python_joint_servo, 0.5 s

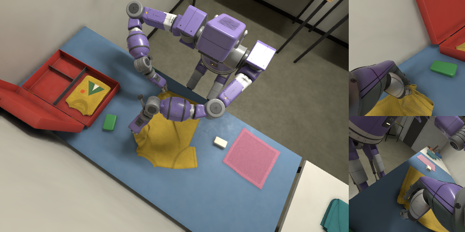R joints 98 86 -89 130 109 -55 -63, 312 -219 851, 0 0 -100, -8 100 0, 28, tips 15 25 124, 21 68 126, 4 68 125, -13 68 122. L joints 111 -6 -84 61 48 -67 67, 625 -176 914, 0 -14 -99, -99 14 -2, 0, tips 15 -40 124, 22 -51 126, 3 -48 126, -13 -47 122. Torso joints 381. Base. Camera 777 87 1899, -31 -11 -94, -53 84 8
right.servo_j([1.719, 1.496, -1.548, 2.269, 1.909, -0.953, -1.107])
right.gripper.move(0.028)
right.move_thumb(0.015, 0.025, 0.124)
right.move_index(0.021, 0.068, 0.126)
right.move_middle(0.004, 0.068, 0.125)
right.move_ring(-0.013, 0.068, 0.122)
left.servo_j([1.943, -0.103, -1.464, 1.058, 0.846, -1.163, 1.164])
left.gripper.move(0.000)
left.move_thumb(0.015, -0.040, 0.124)
left.move_index(0.022, -0.051, 0.126)
left.move_middle(0.003, -0.048, 0.126)
left.move_ring(-0.013, -0.047, 0.122)
torso.move(0.381)
base.move(0.000, 0.000, 0.000)

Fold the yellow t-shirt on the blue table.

right.servo_j([1.698, 1.422, -1.557, 2.223, 1.886, -0.945, -1.136])
right.gripper.move(0.030)
right.move_thumb(0.015, 0.024, 0.124)
right.move_index(0.021, 0.069, 0.125)
right.move_middle(0.004, 0.069, 0.125)
right.move_ring(-0.013, 0.069, 0.122)
left.move_thumb(0.020, -0.079, 0.102)
left.move_index(0.018, -0.026, 0.113)
left.move_middle(0.006, -0.036, 0.118)
